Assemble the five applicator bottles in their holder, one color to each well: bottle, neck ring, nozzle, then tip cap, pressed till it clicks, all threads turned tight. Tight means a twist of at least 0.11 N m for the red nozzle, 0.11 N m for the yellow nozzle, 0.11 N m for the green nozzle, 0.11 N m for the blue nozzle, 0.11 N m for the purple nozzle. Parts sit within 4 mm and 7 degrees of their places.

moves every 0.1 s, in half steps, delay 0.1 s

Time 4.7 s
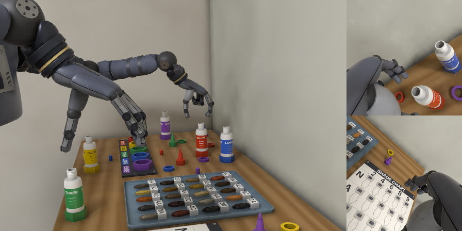C511 R462539393501600500597499522096t515488623i521606624m504606625r487607622l472604602e378496331 L519563579500600500402499479062t515491624i523415626m506415625r490460566l479461560e418521596

R479510471 L501498503
R493504491
hold
hold
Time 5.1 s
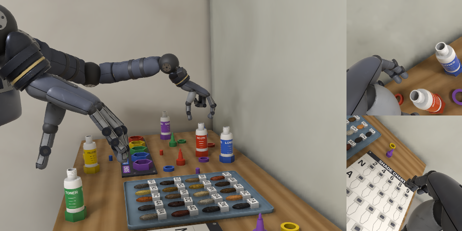C511 R458541387500600500597500525096t515488623i521606624m504606625r487607622l472604602e372496331 L520562579500600500402500479062t515491624i523415626m506415625r490460566l479461560e418521596

hold
hold
L497498501
L497498501
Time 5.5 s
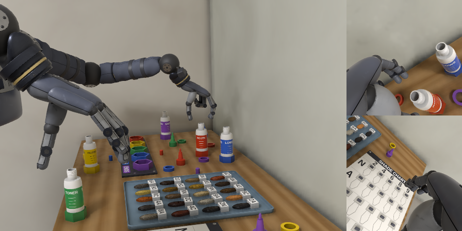C511 R458541387500600500597500525096t515488623i521606624m504606625r487607622l472604602e372496331 L520562579500600500402500479062t515491624i523415626m506415625r490460566l479461560e418521596

hold
hold
L500506500t500499500m500501500
L503542499t500495500i500504500m500505500
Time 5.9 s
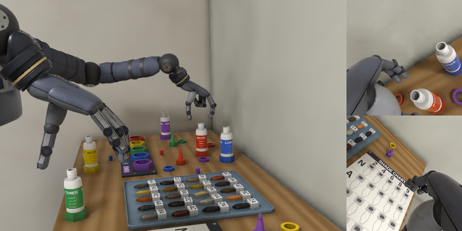C511 R459541387500600500597500525096t515488623i521606624m504606625r487607622l472604602e372496331 L520562579500600500402500479062t515491624i523415626m506415625r490460566l479461560e418521596

L504578495
L504578495t500495500i500504500m500505500
L503556499t500496500i500504500m500505500
L500534500t500496500i500505500m500505500
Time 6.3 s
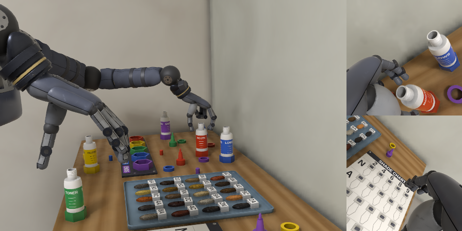C511 R459541387500600500597500525096t515488623i521606624m504606625r487607622l472604602e372496331 L520576578500600500402500479052t515486624i523419626m506421625r490460566l479461560e418527594

L498518499t500496500i500505500m500505500
L498506499t500496500i500505500m500505500
L500502500t500496500i500506500m500505500
Lt500496500i500506500m500505500
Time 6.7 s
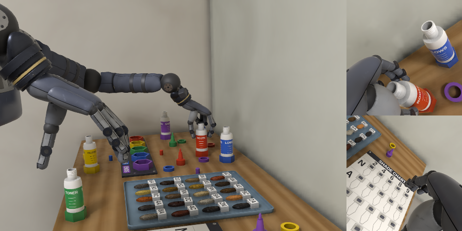C511 R459541387500600500597500525096t515488623i521606624m504606625r487607622l472604602e372496331 L520580578500600500402500479040t515482624i523425626m506427625r490460566l479461560e418528593

Lt500496500i500506500m500505500
Lt499500500i500501500m500501500
Lt500491499i500504499m500504499r500500499l500500499
Lt501481496i499508498m500507497r500500497l500500497
